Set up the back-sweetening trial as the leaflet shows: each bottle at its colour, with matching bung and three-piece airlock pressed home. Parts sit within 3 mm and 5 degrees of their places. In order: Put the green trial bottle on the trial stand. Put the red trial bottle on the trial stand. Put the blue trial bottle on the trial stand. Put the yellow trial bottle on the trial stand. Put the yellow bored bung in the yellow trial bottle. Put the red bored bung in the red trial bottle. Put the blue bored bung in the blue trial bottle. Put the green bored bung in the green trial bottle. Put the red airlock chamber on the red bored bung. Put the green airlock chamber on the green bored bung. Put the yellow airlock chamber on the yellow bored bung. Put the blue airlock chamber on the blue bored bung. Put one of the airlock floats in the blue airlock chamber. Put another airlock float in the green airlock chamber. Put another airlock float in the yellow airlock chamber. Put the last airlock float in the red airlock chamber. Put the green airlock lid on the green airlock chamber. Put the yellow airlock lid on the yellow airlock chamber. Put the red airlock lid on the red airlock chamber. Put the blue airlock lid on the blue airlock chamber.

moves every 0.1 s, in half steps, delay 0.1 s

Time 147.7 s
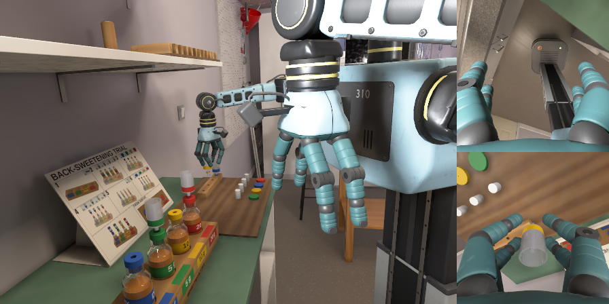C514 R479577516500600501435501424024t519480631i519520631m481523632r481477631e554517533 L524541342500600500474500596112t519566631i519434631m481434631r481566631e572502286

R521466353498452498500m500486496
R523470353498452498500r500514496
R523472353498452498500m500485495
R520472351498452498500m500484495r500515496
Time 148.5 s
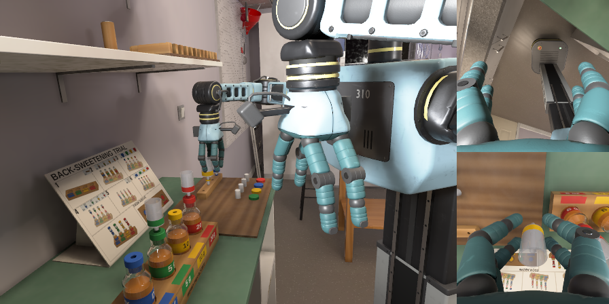C514 R483567469500600501480501402024t519480631i519520631m481523632r481477632e534518529 L524541342500600500474500596112t519566631i519434631m481434631r481566631e572503286

R498472352498464498500m500482494r500518495
R484474354498468500500m500482494r500518494
R465478360498472500500m500481494r500519494
R447488372498480500500
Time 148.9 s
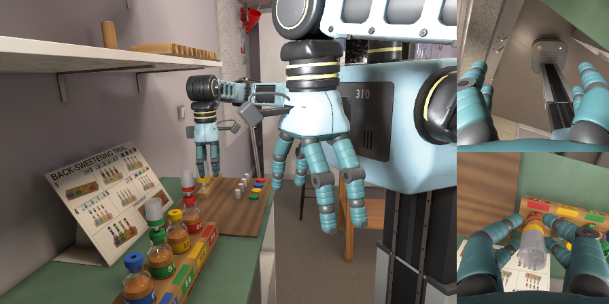C514 R482563446500600501500501400024t519480631i519520631m481523631r481477632e514518517 L523541342500600500474500596112t519566631i519434631m481434631r481566631e572502286

R430500389m500481493r500520493
R426510412m500480493
R433516436r500521493
R449516459m500479493
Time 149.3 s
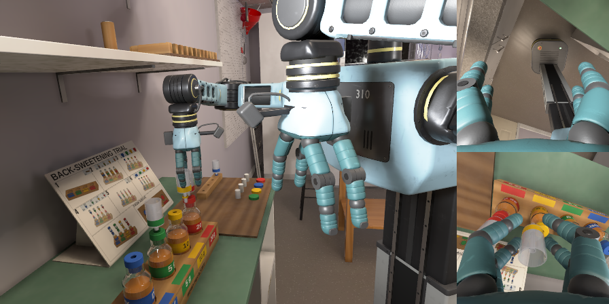C514 R471563428501600501506501400024t519480631i519520631m481522631r481477632e499518500 L523541341500600500474500596112t519566631i519434631m481434631r481566631e572502285

R471510477r500522492
hold
Rm500478492r500523492
hold
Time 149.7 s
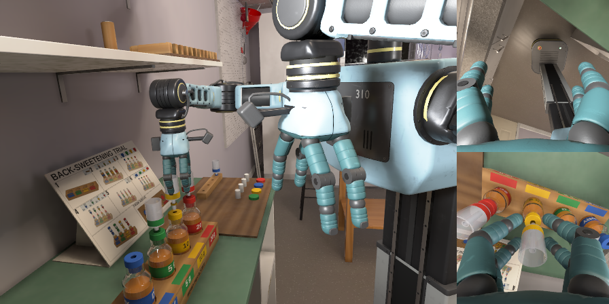C514 R465564424500600501506501400024t519480631i519520631m481522631r481477632e496518494 L524541341500600500474500596112t519566631i519434631m481434631r481566631e573502285

Rm500477492r500524491
hold
Rr500525491
Rm500476491
R501498504r500525490
Rm500475491r500526490
Rm500474490
hold
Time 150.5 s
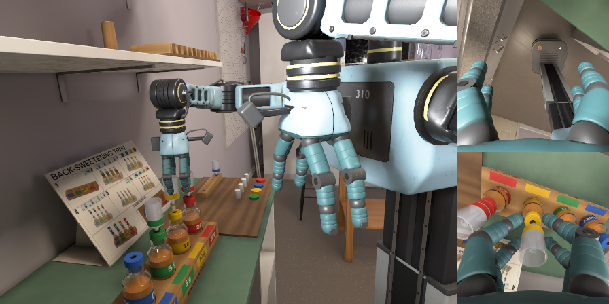C514 R465564424500600500506500400024t519480631i519520631m481523632r481478632e496518494 L524541341500600500474500596112t519566631i519434631m481434631r481566631e573502285

Rr500527489
Rm500473490
Rm500473489
R504502501m500472489r500528488
R504506501500498502500
R504510501
R504512501m500471488r500529488
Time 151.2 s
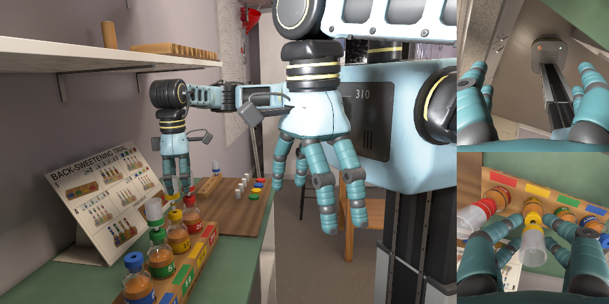C514 R465565425500600500506500400024t519480631i519520631m481522632r481478632e496518494 L524541341500600500474500596112t519566631i519434631m481434631r481566631e573502285

R504512501r500529487
R504512499
R502512500m500470487r500530487
R502512500
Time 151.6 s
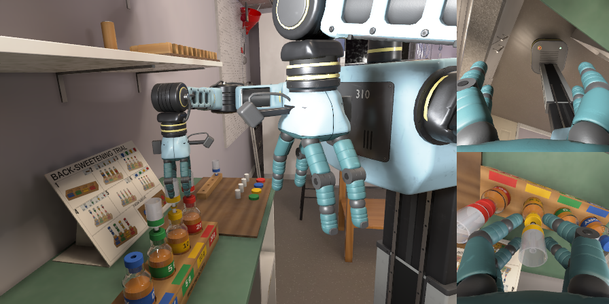C514 R465567425499600501507501400024t519480631i519520631m481522632r481478632e496519494 L524541341500600500474500596112t519566631i519434631m481434631r481566631e573502285

R502512502r500530486
R502512502m500469487r500531486
Rm500469486
Rm500468486
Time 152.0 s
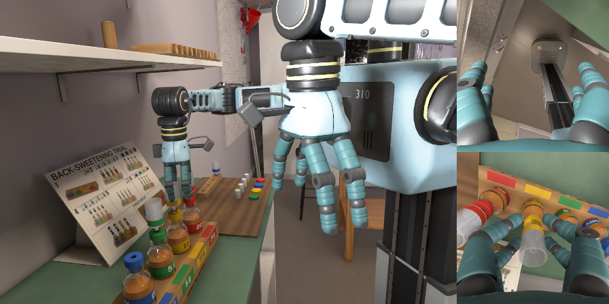C514 R465569424499600501507501400024t519480631i519520631m481522632r481478632e496520494 L524541341500600500474500596112t519566631i519434631m481434631r481566631e573502285

Rr500532485
hold
Rm500467485
Rr500533485
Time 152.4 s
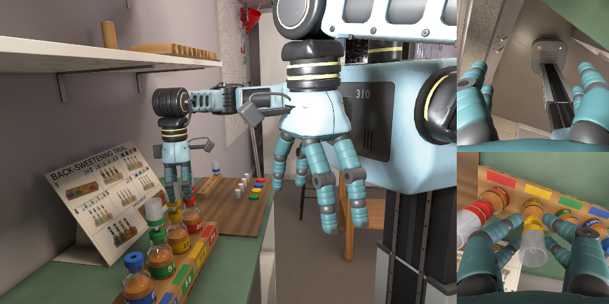C514 R465569425499600501507501400024t519480631i519520631m481522632r481478632e496520494 L524541341500600500474500596112t519566631i519434631m481434631r481566631e573502285

R502504502
R502510502m500466484r500533484
R502516502r500534484
R502520502
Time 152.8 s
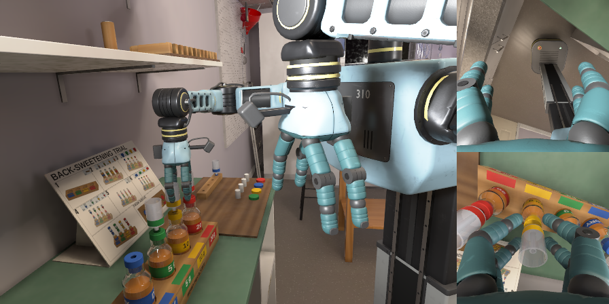C514 R465569425499600501507501400024t519480631i519520631m481522632r481478631e496520495 L524541341500600500474500596112t519566631i519434631m481434631r481566631e573502285

R500522502
R500522502m500465483r500534483
R500514502t500488500i500512500m500477489r500523488
R500502502t500479500i500521500m500487493r500513493
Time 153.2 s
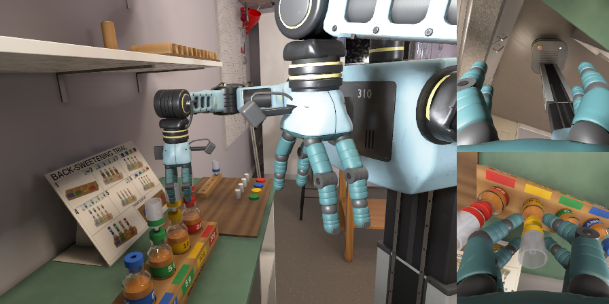C514 R466570425498600500507501400024t519480631i519520631m481522631r481478631e496521495 L524541341500600500474500596112t519566631i519434631m481434631r481566631e572502285

R500496502m500491495r500511495
Rm500494497r500508497
Rm500497498r500504498
Rm500500499r500501499
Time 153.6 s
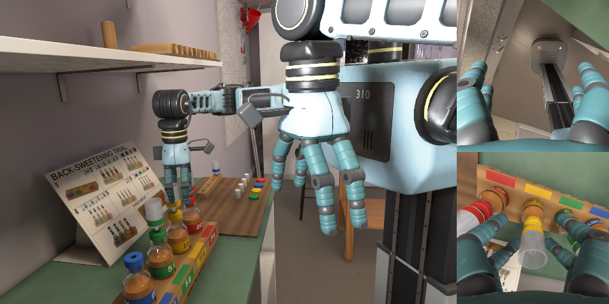C514 R465570425499600501507501400063t519460631i519539631m481523629r481477629e496521495 L523541341500600500474500596112t519566631i519434631m481434631r481566631e572503286

Rm500503500r500498500
Rm500505501r500495501
Rm500508501r500492501
Rm500513502r500488502
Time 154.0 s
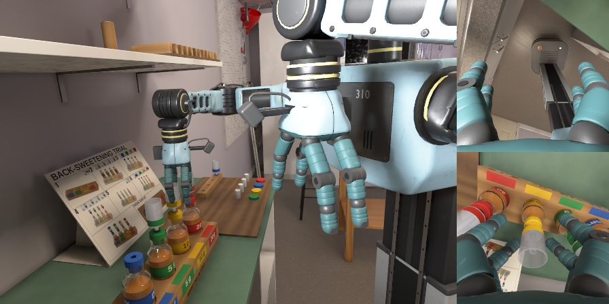C514 R465570425499600501507501400065t519459631i519540631m481526629r481474629e496521495 L524541341500600500474500596112t519566631i519434631m481434631r481566631e573502285

Rm500512501r500488501
Rm500509501r500491501
R502496502r500494500
R502478502
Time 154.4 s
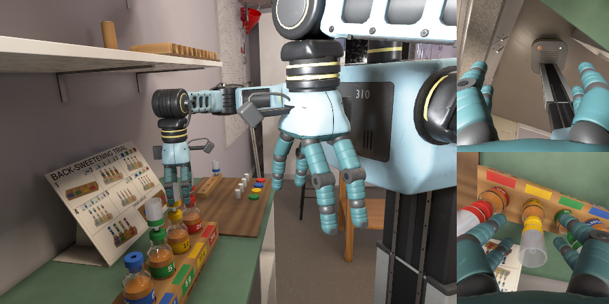C514 R465570425499600501507501400065t519459631i519540631m481539631r481462631e496520495 L524541341500600500474500596112t519566631i519434631m481434631r481566631e573502285

R503456504e498478500
R503438518
R505430538t500505500i500495500m500495500r500505500
R510440573500502500500
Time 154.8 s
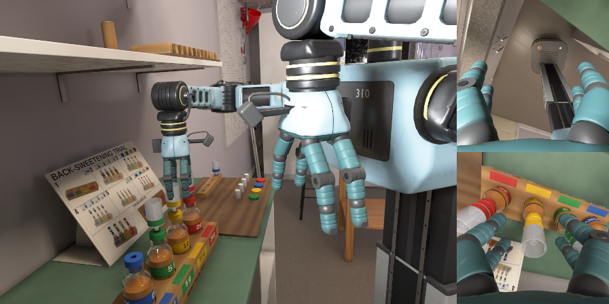C514 R465564425499600501507501400065t519459631i519540631m481541631r481459631e496518495 L523541341500600500474500596112t519566631i519434631m481434631r481566631e573502285

R515454607500502502500t500505500i500495500m500495500r500505500
R518476633500502502500t500505500i500495500m500495500r500505500
R518490645500504502500t500505500i500495500m500495500r500505500
R519506649500506502500t500508498i500487498m500487498r500513498
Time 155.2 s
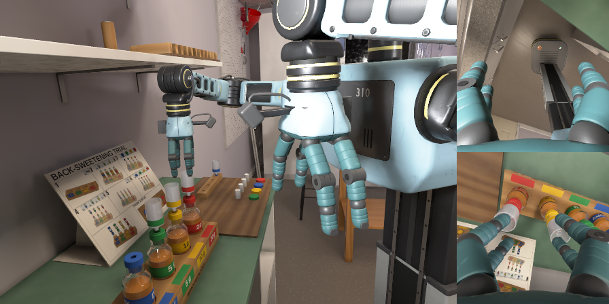C514 R467556440498600500506500400054t519465631i519535631m481535631r481464631e504515506 L524541341500600500474500596112t519566631i519434631m481434631r481566631e573502285

R519514649501506504500t500502500i500498500m500498500r500502500
R520524647501508506500
R520530647501510506500
R520536645502512508500
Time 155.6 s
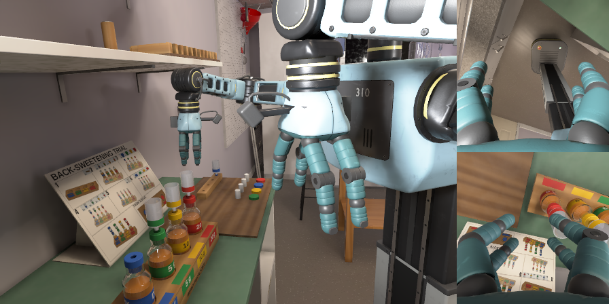C514 R469558464495600499503499400044t519469631i519530631m481530631r481470631e520517522 L524541342500600500474500596112t519566631i519434631m481434631r481566631e573502285

R520538645502514510500e619504548
R522540644502516510500e615504539
R521540643502514512500e611504525
R521538643502514510500e601500517
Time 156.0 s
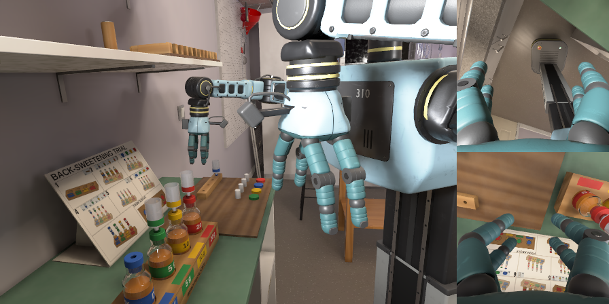C514 R472564488490600500496499400047t519469631i519531631m481532631r481468631e540517531 L524541342500600500474500596112t519566631i519434631m481434631r481566631e573503285

R521538643504512509500e592502511
R521538643504512509500
R519536643503512507500
R520536645502510508500
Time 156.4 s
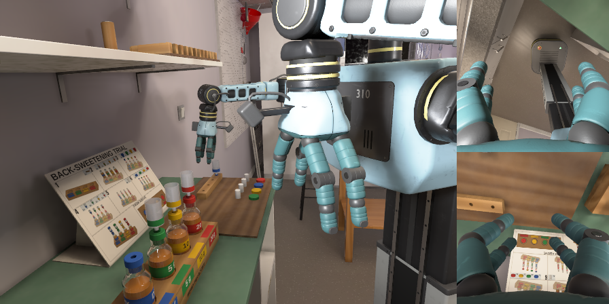C514 R475571511485599501489499401047t519469631i519531631m481532631r481468631e556517533 L524540342500600500474500596112t519566631i519434631m481434631r481566631e572502285

R520534645502508508500
R520534645503508506500e530504498
R520532645503506506500
R518534643503506504500
